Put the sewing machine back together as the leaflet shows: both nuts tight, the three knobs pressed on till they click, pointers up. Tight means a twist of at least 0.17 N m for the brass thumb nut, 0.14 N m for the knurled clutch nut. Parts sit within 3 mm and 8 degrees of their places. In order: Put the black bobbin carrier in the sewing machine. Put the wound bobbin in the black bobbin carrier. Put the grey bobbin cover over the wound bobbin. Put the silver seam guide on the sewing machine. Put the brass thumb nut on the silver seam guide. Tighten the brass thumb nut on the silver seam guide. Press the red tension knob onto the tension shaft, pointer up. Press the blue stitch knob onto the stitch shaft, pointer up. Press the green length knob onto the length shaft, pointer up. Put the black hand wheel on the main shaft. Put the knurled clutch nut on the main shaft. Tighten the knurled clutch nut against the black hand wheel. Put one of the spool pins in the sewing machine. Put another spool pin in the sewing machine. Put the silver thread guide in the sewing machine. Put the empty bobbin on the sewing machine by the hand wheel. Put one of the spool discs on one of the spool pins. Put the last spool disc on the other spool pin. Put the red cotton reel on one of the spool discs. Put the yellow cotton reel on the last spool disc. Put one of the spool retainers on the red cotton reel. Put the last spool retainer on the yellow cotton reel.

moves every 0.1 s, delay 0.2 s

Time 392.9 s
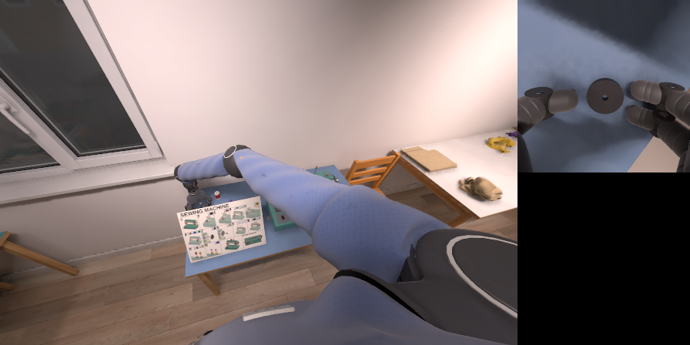C546 R405750411500600499417500444052t500462662i515537663m485537663e484604362 E480545

hold
Rt500506497i500496497m500496497
R501499498i500495497m500495497
Ri500495498
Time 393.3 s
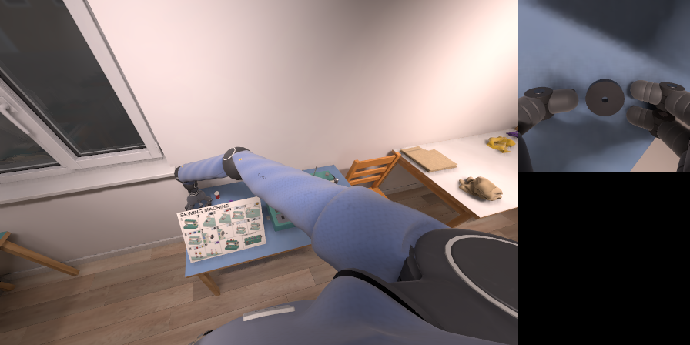C546 R405750411500600500417499444050t500463661i515536662m485536662e483604363 E480545

Ri500496499m500496499
Ri500495500m500495500
Rt500503500i500495500m500495500
Rt500506500i500495500m500495500
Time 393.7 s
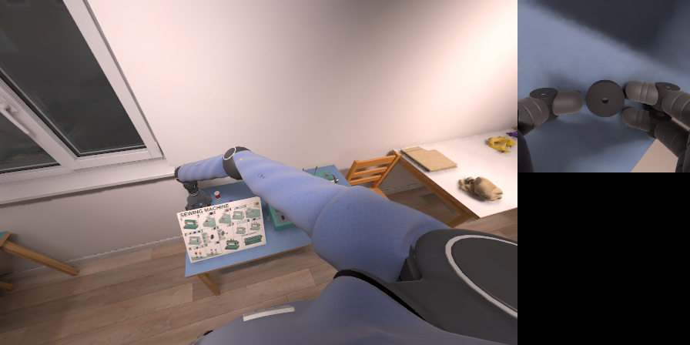C546 R405750411500600500417500444040t500468658i515530660m485530660e484604363 E480545

Rt500505500i500495500m500495500
R500499498i500495500m500495500
Rt500498500i500499500m500499500
Rt500501499i500498499m500498499
Rt500504498i500497498m500497498
